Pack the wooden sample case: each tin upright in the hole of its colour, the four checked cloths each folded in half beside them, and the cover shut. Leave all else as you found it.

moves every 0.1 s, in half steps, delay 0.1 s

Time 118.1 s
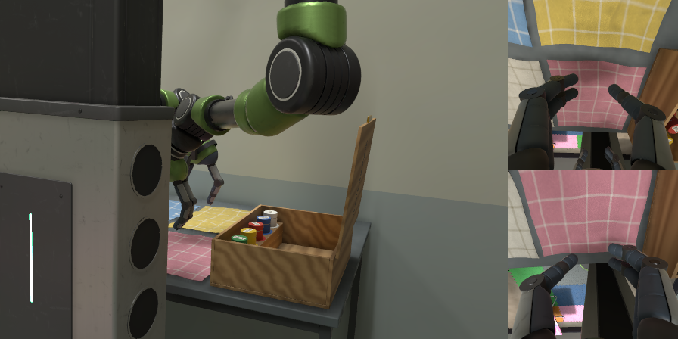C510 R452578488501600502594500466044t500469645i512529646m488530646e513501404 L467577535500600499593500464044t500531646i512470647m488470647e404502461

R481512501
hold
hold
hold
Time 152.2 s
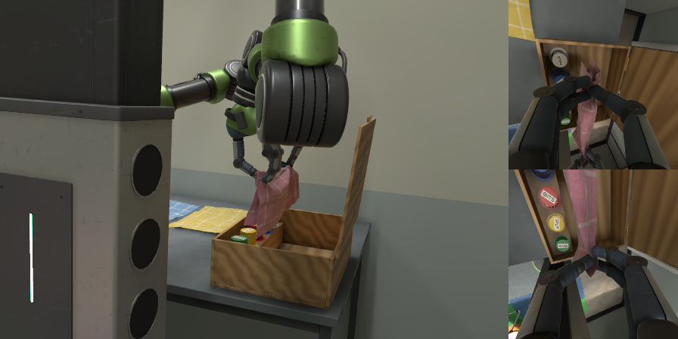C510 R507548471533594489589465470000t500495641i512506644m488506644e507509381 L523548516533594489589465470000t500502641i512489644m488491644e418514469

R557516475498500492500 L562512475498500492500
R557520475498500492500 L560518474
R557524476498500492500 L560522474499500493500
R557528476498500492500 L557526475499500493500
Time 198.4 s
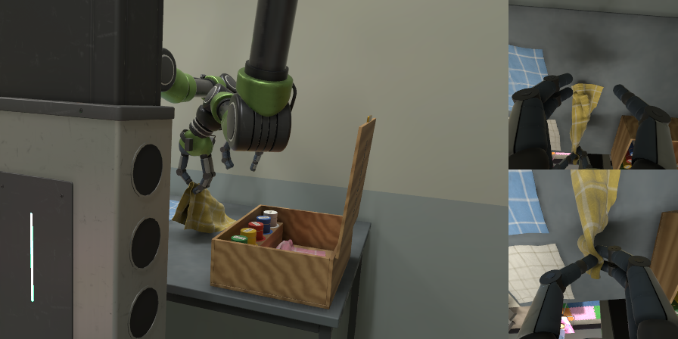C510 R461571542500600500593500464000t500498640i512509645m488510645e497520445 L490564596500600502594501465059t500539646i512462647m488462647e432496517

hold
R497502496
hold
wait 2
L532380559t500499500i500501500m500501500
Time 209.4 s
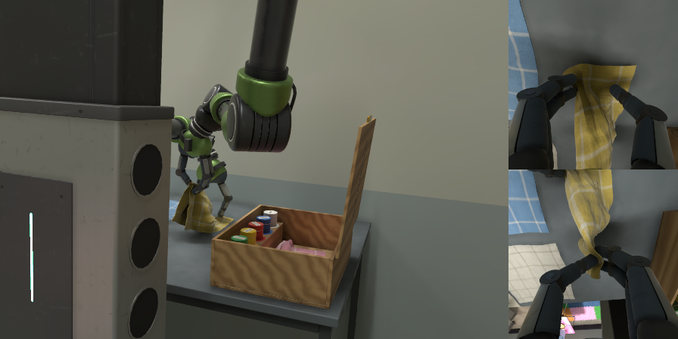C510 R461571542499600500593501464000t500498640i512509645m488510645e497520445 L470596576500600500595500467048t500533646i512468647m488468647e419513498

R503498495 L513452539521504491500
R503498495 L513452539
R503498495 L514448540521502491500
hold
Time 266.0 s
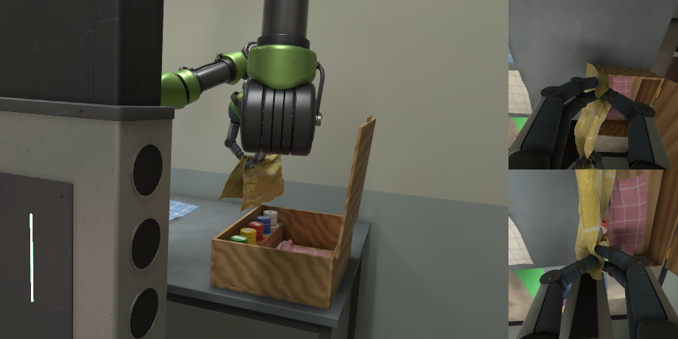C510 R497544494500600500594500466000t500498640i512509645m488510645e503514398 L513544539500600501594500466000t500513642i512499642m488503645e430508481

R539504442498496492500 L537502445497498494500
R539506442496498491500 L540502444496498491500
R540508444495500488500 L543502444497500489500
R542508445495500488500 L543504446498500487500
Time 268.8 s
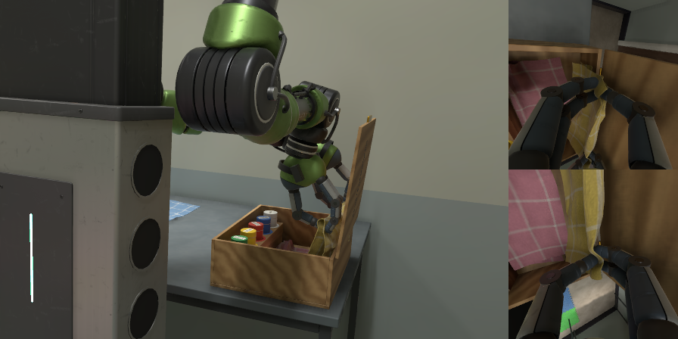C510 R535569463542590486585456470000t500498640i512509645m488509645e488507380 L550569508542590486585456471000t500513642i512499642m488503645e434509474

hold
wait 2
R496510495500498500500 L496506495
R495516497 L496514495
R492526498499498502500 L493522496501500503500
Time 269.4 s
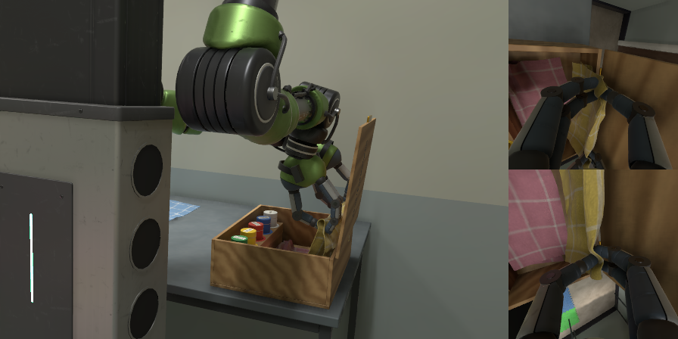C510 R535569463542590486585456471000t500498640i512509645m488509645e488507380 L550569508542590486585456471000t500513642i512499642m488503645e434509474

R489532499500498504500 L488528498502500505500
R486536501502500508500 L484530500502500508500
R481536501503500511500 L480532503503500511500
R478534502505500512500 L478530502505500512500
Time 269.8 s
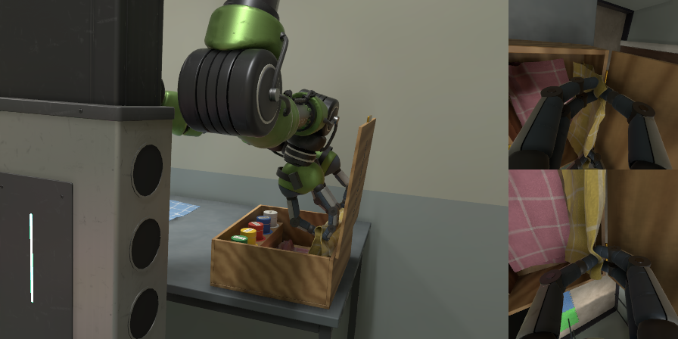C510 R533574464539591487586459471000t500498640i512509645m488509645e488507381 L549574509539591487586459471000t500513642i512499642m488503645e435508475

R478534502505500512500 L477528501505500512500
R476534503507500513500 L476526503507500513500
R476534503506500515500 L476526503506500515500
R476532503506500515500 L475524504506500515500
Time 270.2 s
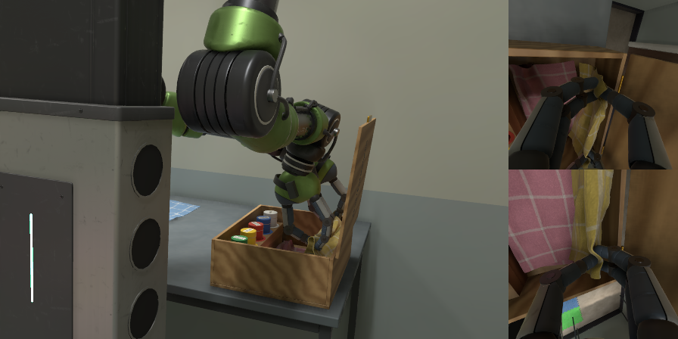C510 R530579465533594489589466470000t500498640i512509645m488509645e488508382 L545579510533594490589466470000t500513642i512499642m488503645e435508475

R475530504506500515500 L475524504506500515500
R474530506506500515500 L474522506506500515500
R472528505505500516500 L474520506506500515500
R472528505506500517500 L474518506507500516500
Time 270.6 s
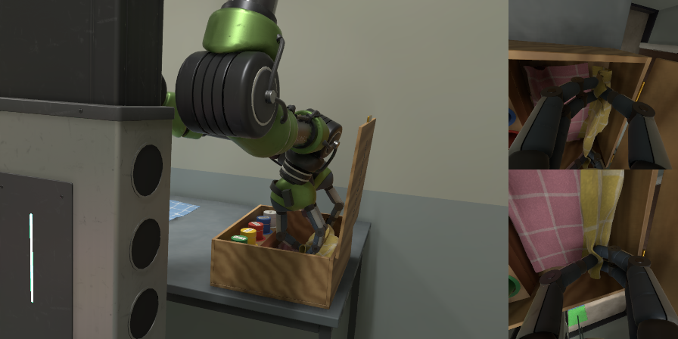C510 R526584466524597492592474469000t500498640i512509645m488509645e487508383 L541584511524597492592474469000t500513642i512499642m488503645e436508475

R472528505506500517500 L474516506507500516500
R472528505506500517500 L476514507508500518500
R470526504505500519500 L476514507508500518500
R470526504507500520500 L477512508508500518500
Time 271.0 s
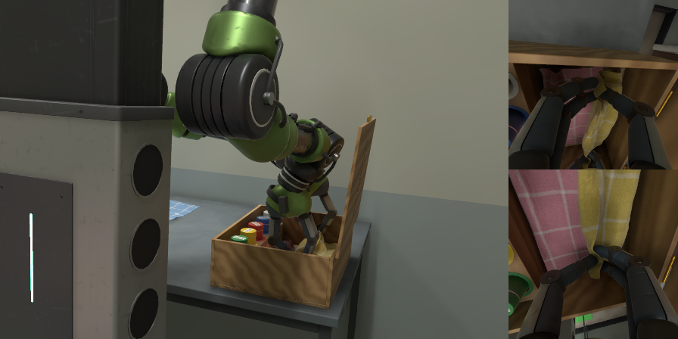C510 R521588468515599495594484469000t500498640i512509645m488509645e487509385 L537588513514599496594485468000t500513642i512499642m488503645e437507475

R472524505507500520500 L477510508507500516500
R476522503506500517500 L483506506507500513500
R481518501505500512500 L487502507507500508500
R487512499
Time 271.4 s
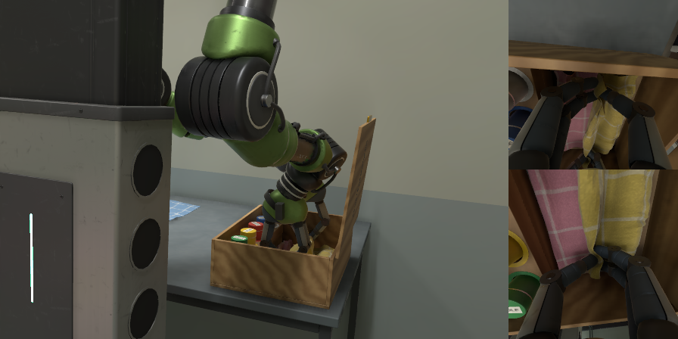C510 R517592469504600499595496468000t500498640i512509645m488510645e487509387 L532591514504600499595496468000t500513642i512499642m488503645e438507476

hold
L504488500503500499500
L504486500
hold
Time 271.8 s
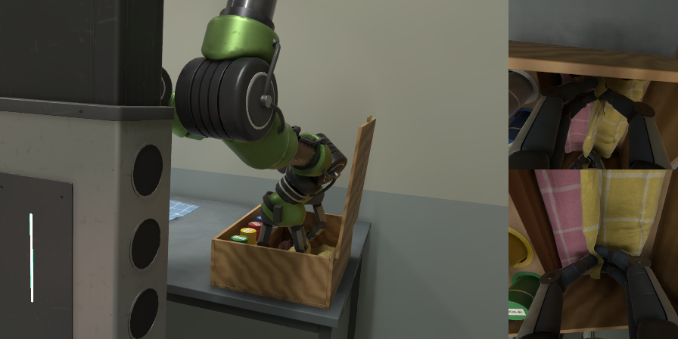C510 R516592470502600500595498468000t500498640i512509645m488510645e487509387 L531592515502600500595498468000t500513642i512499642m488503645e438507476

hold
R499500497501500503500 L504484500
R499496497 L503480499501502498500
R497490498501500503500 L502476501
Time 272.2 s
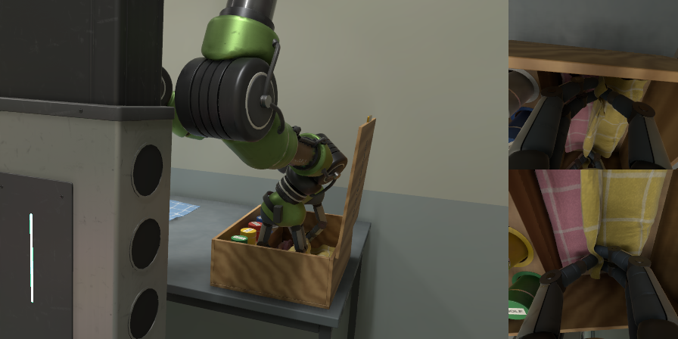C510 R516592470501600500595499468000t500498640i512509645m488510645e486509387 L531592515501600500595499468000t500513642i512499642m488503645e438507476

R497486498501500503500 L499474502502500501500
R495486497501500503500 L497474501502500501500
R494486499500500504500 L496474500502500501500
R492486498 L493474501502500501500
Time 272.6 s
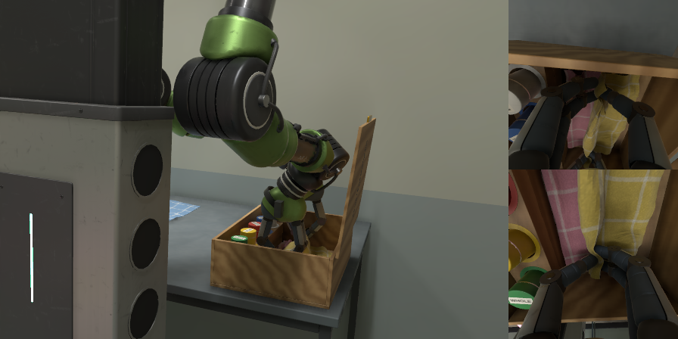C510 R515589470500600500595500468000t500498640i512509645m488510645e486509387 L530589515500600500595500468000t500513642i512499642m488503645e437507475

R491484500501500503500 L493476501502500501500
R489488499 L493480501
R492492498 L496484500502500501500
R495496497
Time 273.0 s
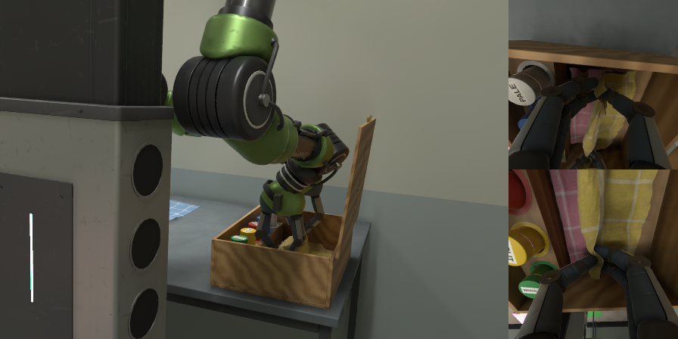C510 R514587471498600500595502468000t500498640i512509645m488510645e486509386 L529587515499600500595501468000t500513642i512499642m488503645e436508475

hold
hold
hold
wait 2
L496498495
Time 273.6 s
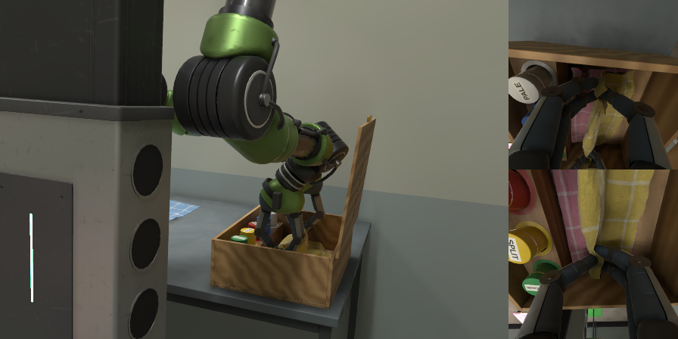C510 R514586471498600500595502468000t500498640i512509645m488510645e486509386 L529586516498600501595502468000t500513642i512499642m488503645e436508475

L496500495
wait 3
Rt500513493 L497498496m500516491
Rt500505497i500492496m500492496 Lt500489495i500500499m500507495
Rt500491503i500503500m500503500 Lt500500501i500489503m500489500
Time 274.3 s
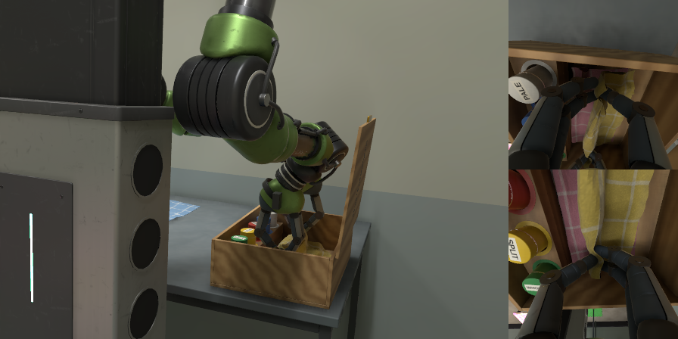C510 R514586471498600500595502468000t500498640i512509645m488510645e486509386 L528586515498600501595502468000t500513642i512499642m488503645e436508475

Rt500480505i500511502m500511502 Lt500509503i500481505m500484501
Rt500479505i500513502m500513502 Lt500511504i500481505m500478502
Ri500510502m500510502 Lt500509502i500488502m500482502
Rt500495501m500504501 Li500495501m500490501
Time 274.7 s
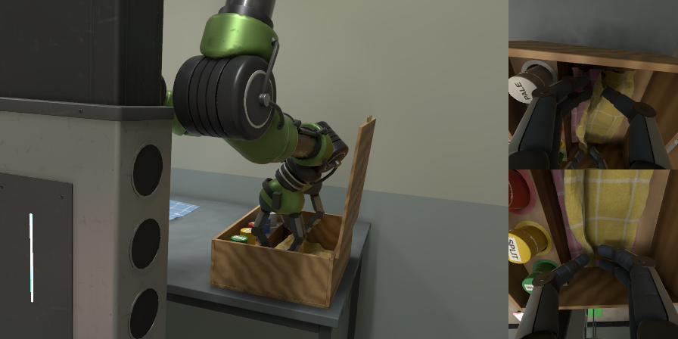C510 R514586471498600500595502468022t500480645i512519646m488519646e486509386 L528586515498600501595502468021t500521645i512481646m488485646e436508475

Ri500501500m500501500 Lt500501500i500499500
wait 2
R497498496 L497494496500502500500
R495492497502502501500 L495490497
R490484497 L492482498
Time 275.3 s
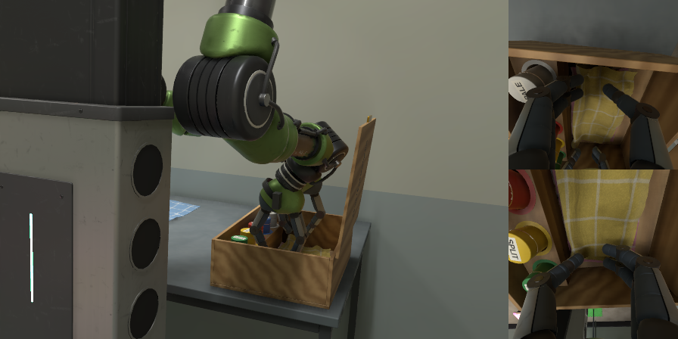C510 R514586471498600500595502468027t500477645i512521646m488521647e486509385 L528586515498600500595502468027t500523646i512478647m488478647e436508475

R488478498 L488474498
R487474499 L487470499
R488472500499500497500 L487468499
R490470501 L489468499
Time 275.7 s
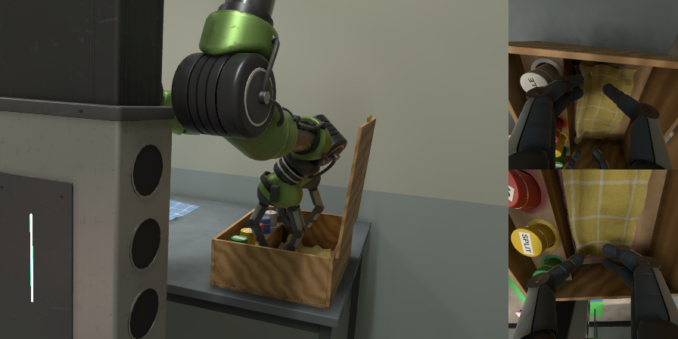C510 R512582471498600501595502467027t500477645i512521646m488521646e486508383 L527582516499600501595502467027t500523646i512478647m488478647e433509474

R491470500 L489470499499500497500
R492476498 L492474498
R492482498 L494480499
L497486498
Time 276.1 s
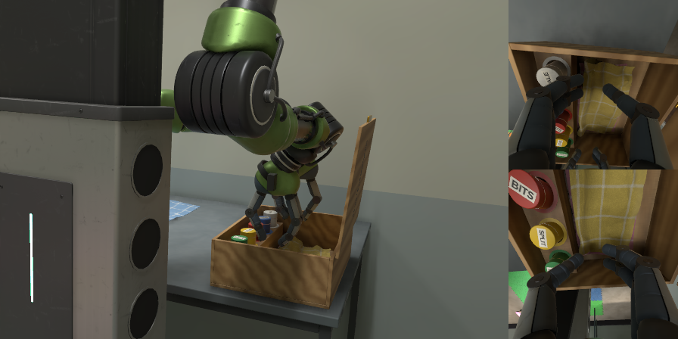C510 R511576471499600500595501468027t500477645i512521646m488521646e487508382 L526577516500600500595500467027t500523646i512478647m488478647e431510473

hold
R497502496 L497498496
hold
hold
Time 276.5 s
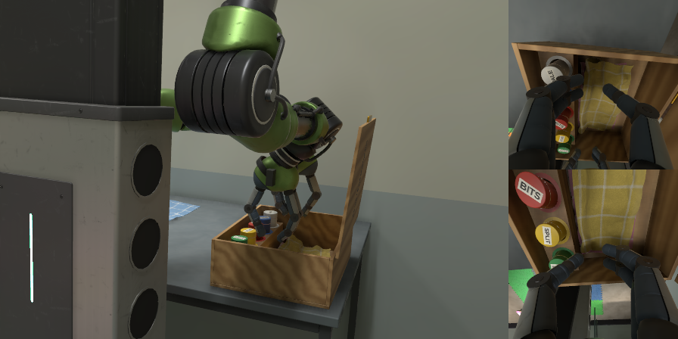C510 R510575472499600500595501468027t500477645i512521646m488521647e487508382 L526575517500600500595500467027t500523646i512478647m488478647e431510473

R495490497499500497500t500496500i500505500m500504500 L495488497499500497500t500504500i500496500m500496500
R492472498497500494500t500488500i500512500m500512500 L492470498498500495500t500510500i500490500m500490500
R484452500497498489500t500489500m500511500 L484450500498500492500
R474440502498498487500 L473438503498500492500
R453444506499500490500 L455442507498500492500
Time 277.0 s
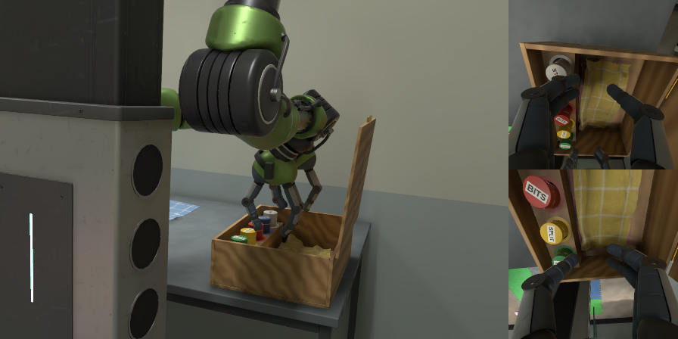C510 R509570472503600499595497468047t500467646i512531646m488531647e491507379 L524570517503600499595497468044t500531646i512470647m488470647e428511472

R433458509498500495500 L439456512
R420476513 L424474513
R412490515499500502500 L418488516501500503500
R409498516501500503500 L415496517
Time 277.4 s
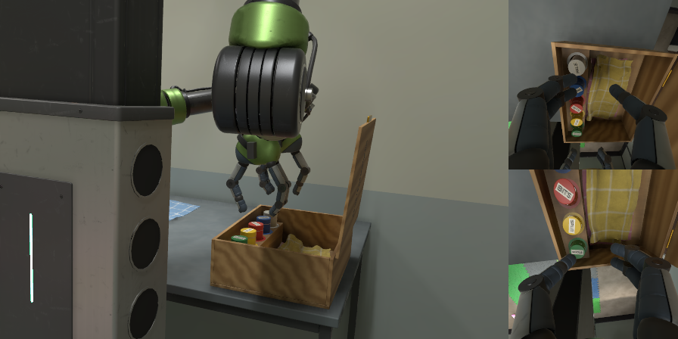C510 R500562474507600498595493468050t500466645i512533646m488533647e502507377 L514562519506600498594493468047t500533646i512468647m488469647e420514469

R404502516502502505500 L413502516502500505500
R404504513 L413504516
R404506513 L413504516502502505500
R405504514503500504500 L413502516
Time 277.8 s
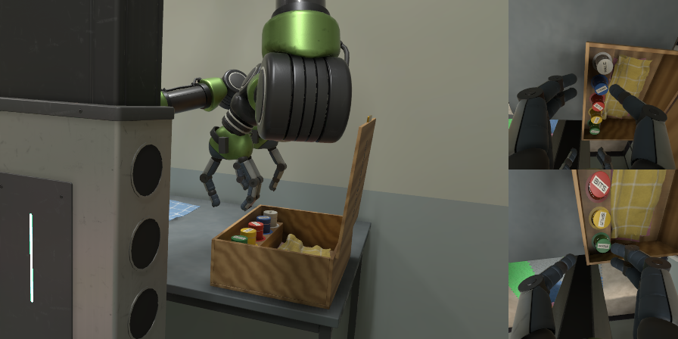C510 R485562477505600498594495467050t500466645i512533646m488533647e512509381 L500562523504600499595496468047t500533646i512468647m488468647e412515466

R405504514 L413502516
R405504514502500505500 L413504516501500503500
R406506512 L413506516502500505500
R407512515 L414512514
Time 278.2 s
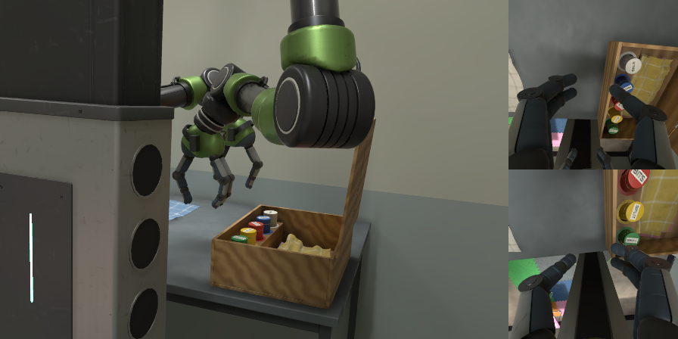C510 R470562481503600499594497467050t500466645i512533646m488533647e517511390 L486562526503600499594497467047t500533646i512468647m488468647e406516462

R410518514501502503500 L416518515
R413528513501502503500 L421528515
R417538513 L422538516501502503500
R423548515 L428548515
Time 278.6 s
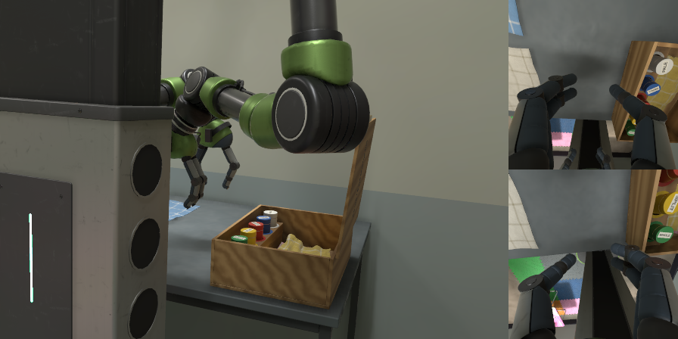C510 R456565484501600500594499467050t500466645i512533646m488533647e516514400 L472565530501600499594499467047t500533646i512468647m488468647e402516458

R428556515 L432556515
R433560513 L435562514
R436564512 L438564513
R438566513 L439566514
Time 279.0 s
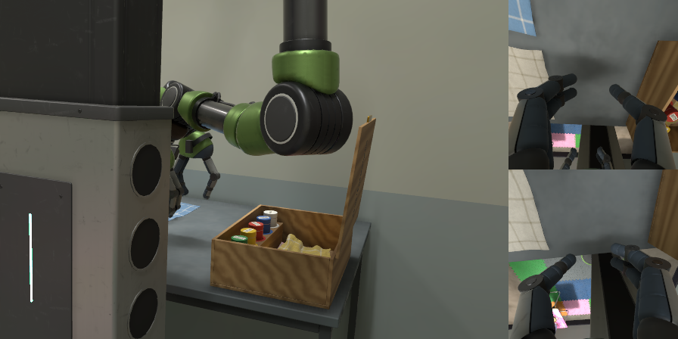C510 R445574487501600500594499467050t500466645i512533646m488533647e512516408 L461573533500600499594499466047t500533646i512468647m488468647e401516455

R439564512 L440564513
R447554509 L449556510
R458542506 L459544507
R474528502 L476528503
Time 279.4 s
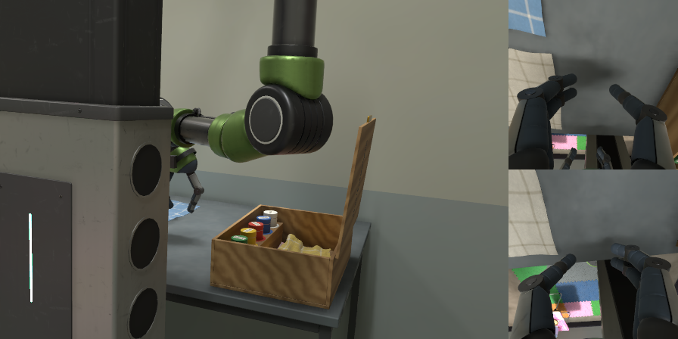C510 R435583490501600500594499467050t500466645i512533646m488533647e507516415 L451583536500600499594499466047t500533646i512468647m488468647e401516455

hold
hold
R498502495
hold
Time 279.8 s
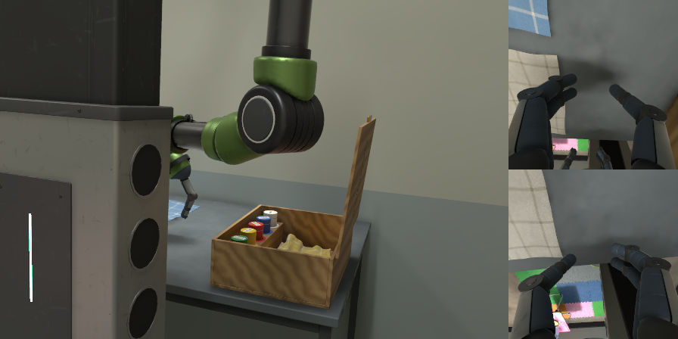C510 R433586490501600500594499467050t500466645i512533646m488533647e506516416 L449586536500600500594500466047t500533646i512468647m488468647e401516455

hold
B500503500
B500512500
B500525500
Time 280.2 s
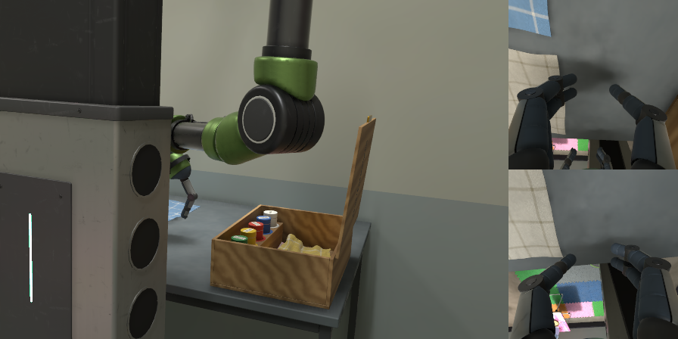C510 R433586491500600500594500467050t500466645i512533646m488533647e504516417 L449585536500600500594500466047t500533646i512468647m488468647e399516456

B500537500
B500547500
B500553500
B500555500
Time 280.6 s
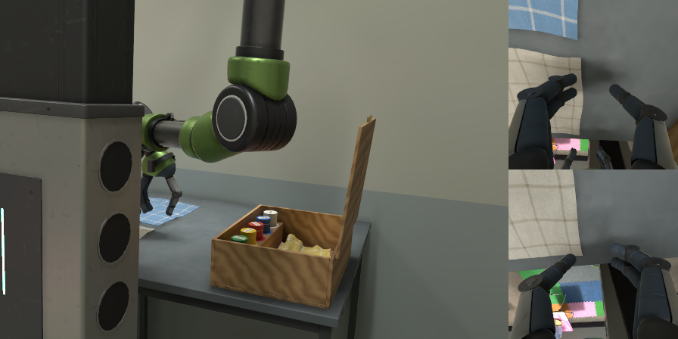C510 R416586497500600500594500467050t500466645i512533646m488533647e486516424 L432585543500600500594500466047t500533646i512468647m488468647e381516463

B500554500
B500550500
B500543500
B500532500
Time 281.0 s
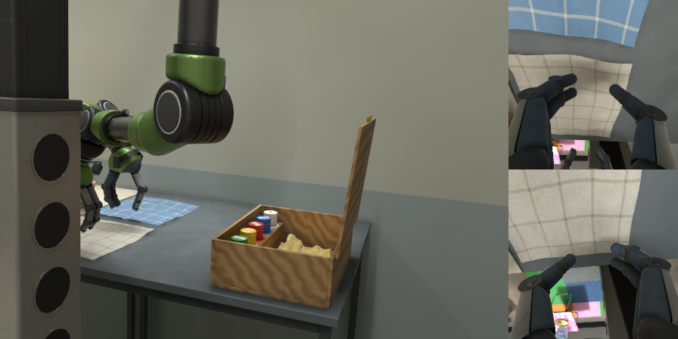C510 R394586505501600500594499467050t500466645i512533646m488533647e465516431 L410586551500600500594499466047t500533646i512468647m488468647e360516470

B500520500
B500508500
hold
hold
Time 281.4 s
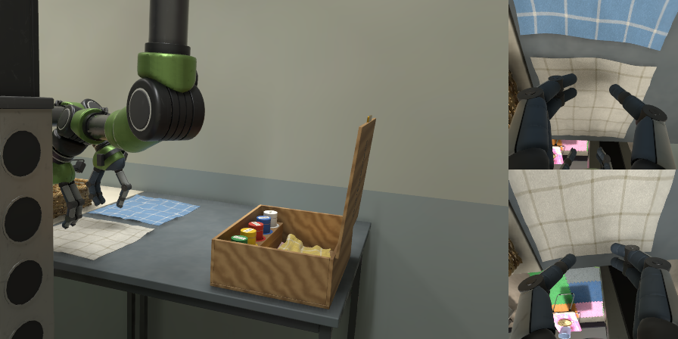C510 R387586508501600500594499467050t500466645i512533646m488533647e460516433 L403586554500600499594499466047t500533646i512468647m488468647e355516472

hold
hold
hold
hold
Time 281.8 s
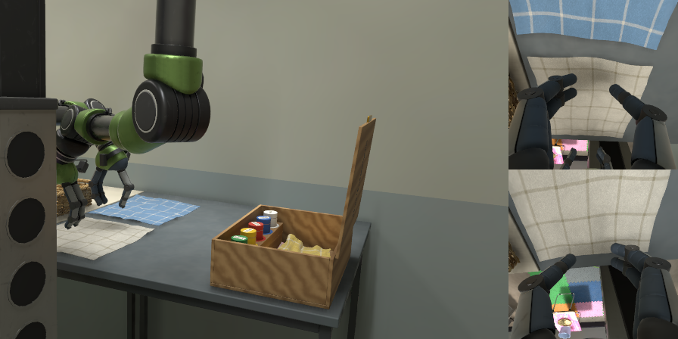C510 R388586508500600500594500467050t500466645i512533646m488533647e460516433 L404585553500600500594500466047t500533646i512468647m488468647e355516472

hold
hold
hold
R503506495500500500500 L502504497
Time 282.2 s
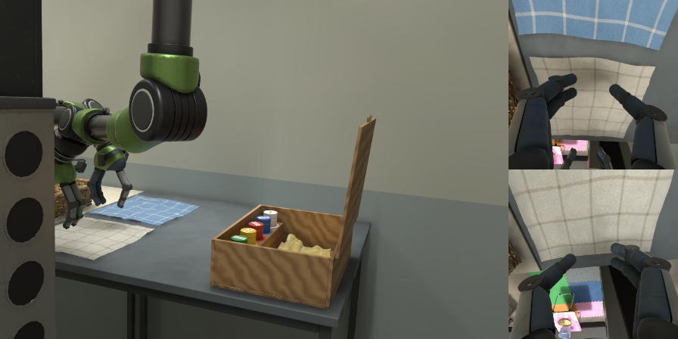C510 R387586508501600500594499467050t500466645i512533646m488533647e460516433 L403586554500600500594500466047t500533646i512468647m488468647e355516472

R502512497 L501510498
R503522495 L501522498
R503530495 L503532499502500501500
R505536496 L503538499
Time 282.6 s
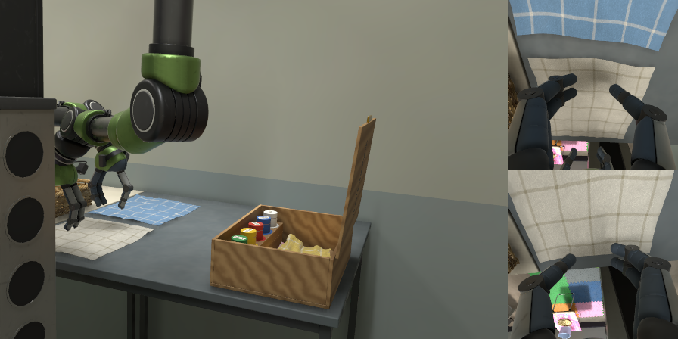C510 R388588508500600500594500467050t500466645i512533646m488533647e460516433 L404587554500600500594500466047t500533646i512468647m488468647e356516473

R506540494 L504538500
R506538494 L504538500501500503500
R506538494 L504538500
R505532496 L503534499
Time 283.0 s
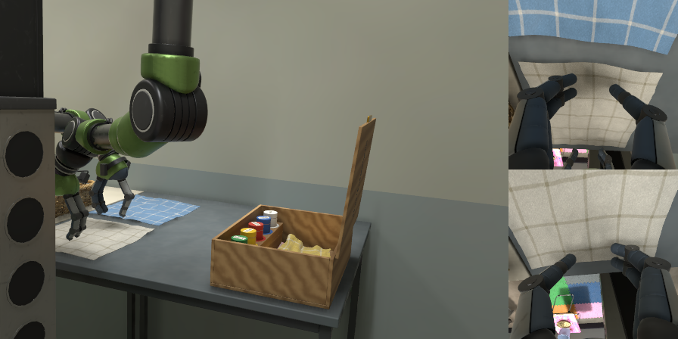C510 R389594508500600500594500467050t500466645i512533646m488533647e460516434 L405593554499600500594501466047t500533646i512468647m488468647e356516475

R503526495 L503526499
R500516496 L501516498
hold
hold
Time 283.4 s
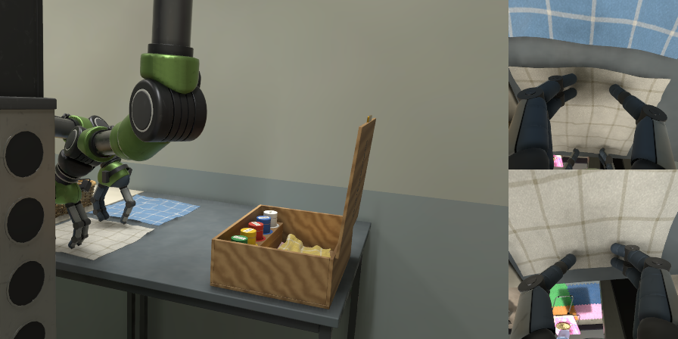C510 R390598508500600500594500467050t500466645i512533646m488533647e460516434 L405597555498600500594501466047t500533646i512468647m488468647e357516476

hold
R498502495
hold
L500502496
R498500495
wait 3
R498504495 L500504496
R498506495 L500508496
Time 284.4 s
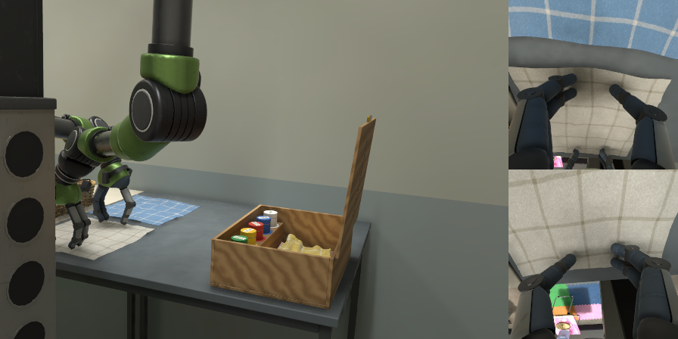C510 R390598507500600500594500467050t500466645i512533646m488533647e460516434 L405597555499600500594501466047t500533646i512468647m488468647e357516476

R498510495 L500510496
R497510496 L499512497
R497510496 L499512497
R497508496
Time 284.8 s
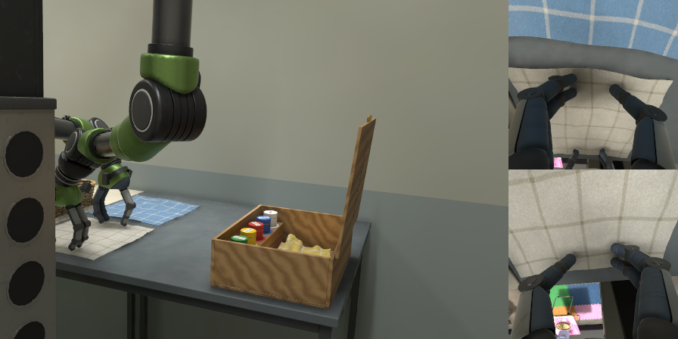C510 R390599507500600500594500467050t500466645i512533646m488533647e459516434 L405599555499600500594501466047t500533646i512468647m488468647e357516477

R498506495 L500506496
R498504495
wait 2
R498506495 L499506497
L499508497
R498506495 Li500501500
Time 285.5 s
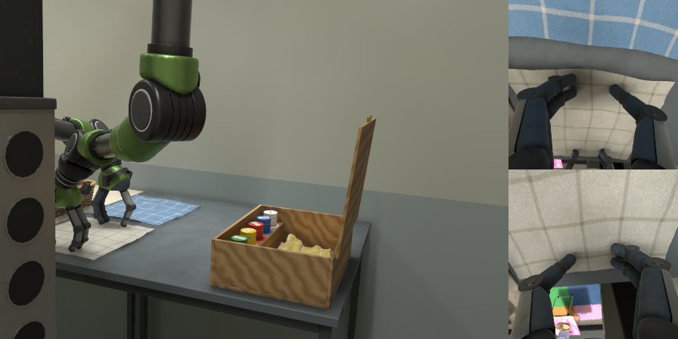C510 R390599507500600500594500467050t500466645i512533646m488533646e459516434 L405599555499600500594501466047t500532645i512468647m488468647e357516477

hold
hold
R498508495t500505500i500495500m500495500 L499510497t500495500i500505500m500505500
hold
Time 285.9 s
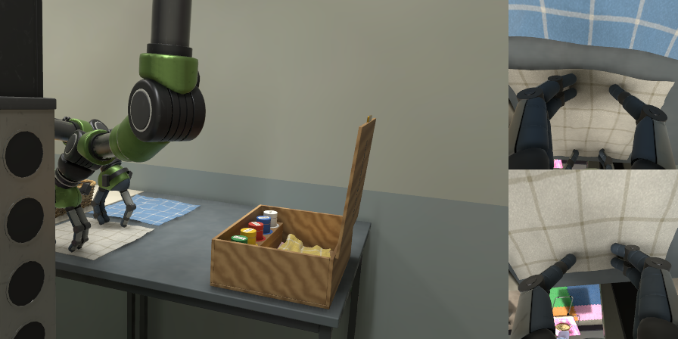C510 R390599507500600500594499467050t500466646i512533646m488533646e459516434 L405599555499600500594501466046t500532645i512468647m488469647e357516477

Rt500505500 Lm500505500
Rt500505500 Lt500501500i500501500m500505500
Rt500505500i500495500 Lt500501500m500505500
Rt500505500m500500501 Lm500505500
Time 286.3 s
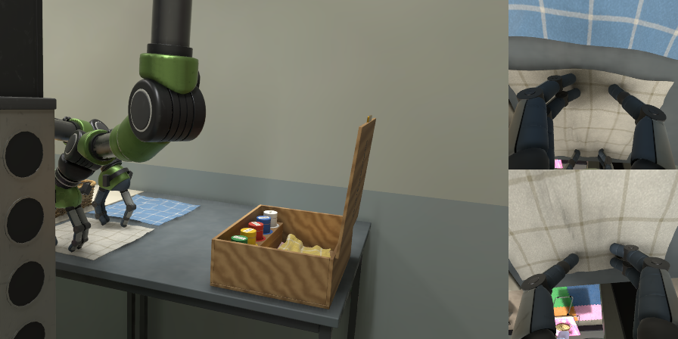C510 R390599507500600500594500467044t500471646i512531646m488532646e459516434 L406599555499600500594501466043t500531645i512467647m488476647e357516477

Rt500506500i500495500 L497510496i500501500m500505500
Rt500506500 Lm500505500
Rt500506500i500495500m500499500 Lm500505500
Rt500506500i500495500m500499500 Lm500506500
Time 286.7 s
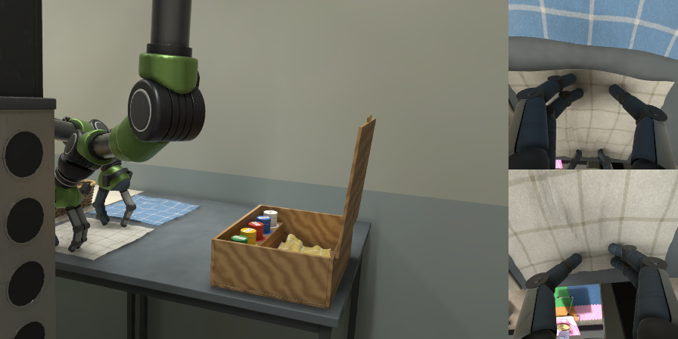C510 R390599507500600500594500467038t500476646i512529647m488533647e459516435 L405599555499600500594501466042t500532645i512468647m488479647e357516477

Rt500506500i500495500m500499500
Rt500507499i500495500m500499500 Lt500495499i500504499m500505498
R501510494t500507499i500494500m500499500 Lt500484496i500512497m500512495
Rt500507499 Lt500475492i500518495m500519492
